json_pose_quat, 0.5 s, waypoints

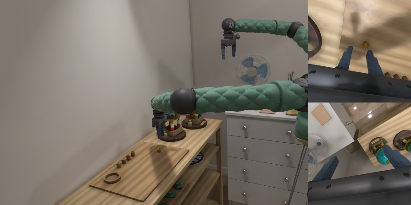R 726 -142 1329, 0 0 -100, 0 100 0, 110. L 816 460 935, 0 0 -100, -34 94 0, 34. Base. Camera -373 1497 1644, 73 -62 -30, -67 -74 -9
{"right": {"position": [0.726, -0.142, 1.329], "rotation": [0.001, 0.000, -1.000, 0.001], "gripper": 0.110}, "left": {"position": [0.816, 0.460, 0.935], "rotation": [0.001, 0.173, -0.985, 0.001], "gripper": 0.034}, "base": [0.000, 0.000, 0.000]}

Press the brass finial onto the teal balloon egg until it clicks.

{"left": {"position": [0.820, 0.490, 0.902], "rotation": [-0.001, 0.173, -0.985, 0.000]}}
